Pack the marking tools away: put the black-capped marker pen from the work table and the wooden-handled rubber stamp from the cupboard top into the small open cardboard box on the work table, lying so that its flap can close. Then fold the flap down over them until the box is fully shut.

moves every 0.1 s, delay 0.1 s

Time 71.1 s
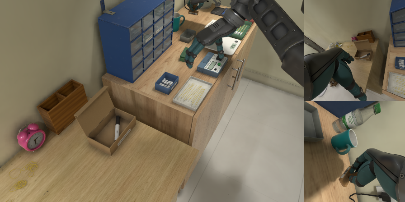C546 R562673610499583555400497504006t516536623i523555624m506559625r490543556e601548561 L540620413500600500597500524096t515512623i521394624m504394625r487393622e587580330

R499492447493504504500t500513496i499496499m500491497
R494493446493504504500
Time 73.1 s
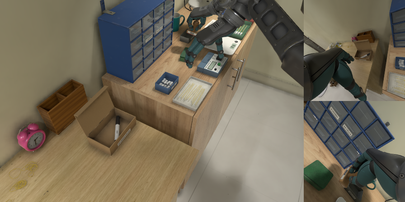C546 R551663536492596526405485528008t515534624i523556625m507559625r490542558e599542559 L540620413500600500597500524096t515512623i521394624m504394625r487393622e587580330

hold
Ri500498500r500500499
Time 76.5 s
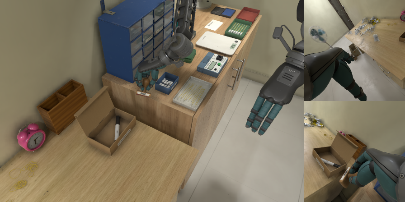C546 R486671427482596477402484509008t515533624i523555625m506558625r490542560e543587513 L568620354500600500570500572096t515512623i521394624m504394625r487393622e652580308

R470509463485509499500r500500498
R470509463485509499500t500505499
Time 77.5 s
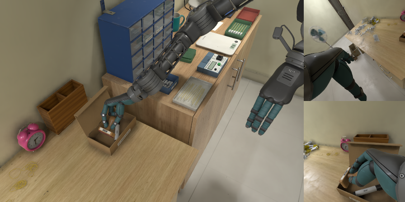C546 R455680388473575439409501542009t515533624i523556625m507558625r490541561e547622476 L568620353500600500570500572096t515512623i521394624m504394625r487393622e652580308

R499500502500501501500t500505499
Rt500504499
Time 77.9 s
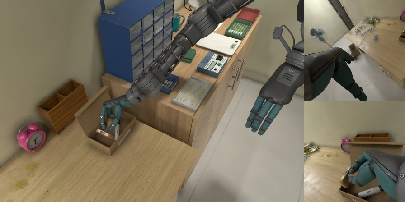C546 R455680388472574440410500543008t516533624i523555625m507558625r490541561e547622475 L568620353500600500570500572096t515512623i521394624m504394625r487393622e652580308

hold
R500500501t499502499r500500501
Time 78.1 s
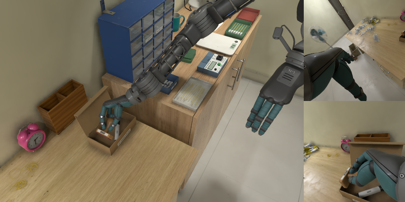C546 R455680389472574440410500543009t516533624i523555625m507558625r490541561e547622475 L568620354500600500570500572096t515512623i521394624m504394625r487393622e652580308

R500499501t499503499
Rt500504499
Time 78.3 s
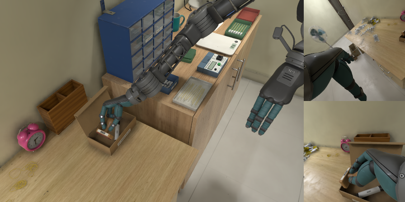C546 R455680389472574440410500543009t515533624i523555625m507558625r490541561e547622475 L568620353500600500570500572096t515512623i521394624m504394625r487393622e652580308

Rt500505499
Rr500500499
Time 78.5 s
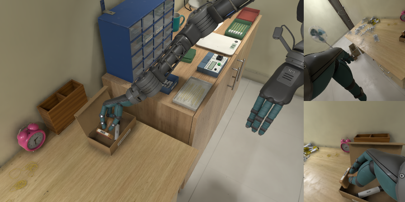C546 R455680389471574440410500543009t516533624i523555625m507558625r490541561e547622476 L568620354500600500570500572096t515512623i521394624m504394625r487393622e652580308

hold
R498505501500498500500
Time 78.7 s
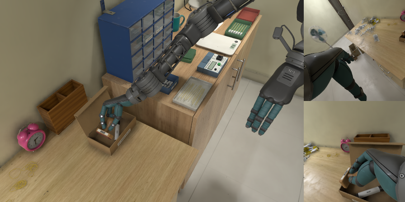C546 R455680389472574440410500543008t516533624i523555625m507558625r490541561e547622476 L568620353500600500570500572096t515512623i521394624m504394625r487393622e652580308

R494513503500495500500
R494522503500494500500
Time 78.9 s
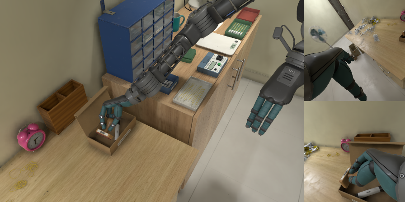C546 R454682389473574439409500541008t516533624i523555625m507558625r490541561e547622476 L568620353500600500570500572096t515512623i521394624m504394625r487393622e652580308

R497528501
R499529499
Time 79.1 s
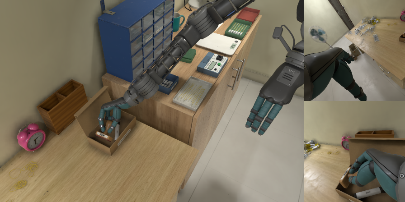C546 R453687390475575438407500537008t516533624i523555625m507558625r490541561e547622474 L568620354500600500570500572096t515512623i521394624m504394625r487393622e652580308

R500524498
R499516498
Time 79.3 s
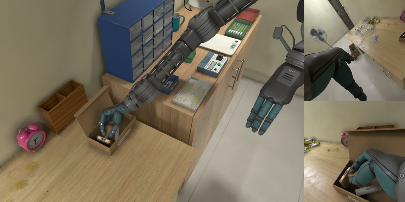C546 R453693389476574438407500537008t516533624i523555625m507558625r490541561e548624470 L568620353500600500570500572096t515512623i521394624m504394625r487393622e652580308

R498510499
R499508500
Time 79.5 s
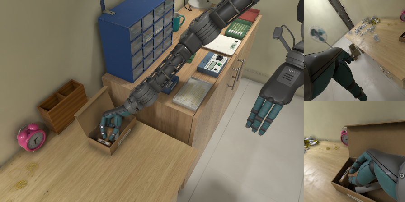C546 R453696389475574438407500537008t516533624i523555625m507558625r490541561e549625467 L568620354500600500570500572096t515512623i521394624m504394625r487393622e652580308

R500508500t499503499
R500506500
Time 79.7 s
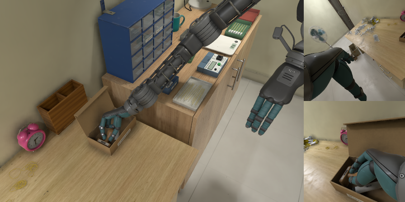C546 R453698389475574438407500537008t515533624i523555625m507558625r490541561e549626465 L568620354500600500570500572096t515512623i521394624m504394625r487393622e652580308

R499503500
Rt500505499
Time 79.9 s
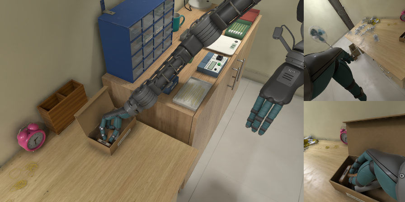C546 R453698389475574438407500537009t515532624i523554625m507558625r490541561e549626465 L568620354500600500570500572096t515512623i521394624m504394625r487393622e652580308

hold
hold
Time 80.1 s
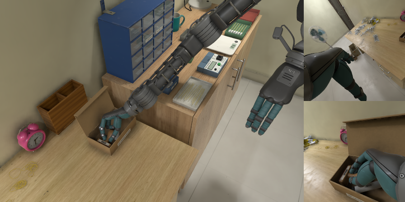C546 R452699389475574438407500537009t515533624i523554625m507558625r490541561e549626464 L568620354500600500570500572096t515512623i521394624m504394625r487393622e652580308

Rt500503499m500498499
Rt500499500m500499500
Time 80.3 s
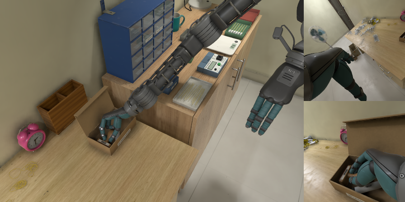C546 R453699389475574438407500537009t515533624i523554625m507558625r490541561e549626464 L568620354500600500570500572096t515512623i521394624m504394625r487393622e652580308

Rt500497500i500502500m500502500
Rt500496500i500505500m500504500
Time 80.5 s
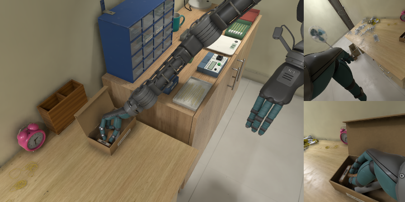C546 R453699389475574438407500537010t515531625i523554625m507559626r490541561e549626464 L568620354500600500570500572096t515512623i521394624m504394625r487393622e652580308

Rt500494500i501511501m500508500r500500501
Rt500497500i500510501m500506500r500500503
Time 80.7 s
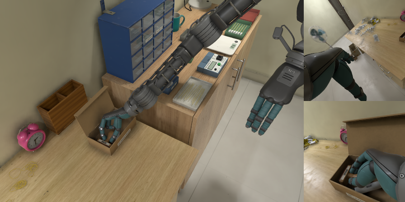C546 R453699389475574438407500537018t514528625i524560625m507563625r490541561e549626464 L568620353500600500570500572096t515512623i521394624m504394625r487393622e652580308

R500500500r500499504
Ri500502500r500499504
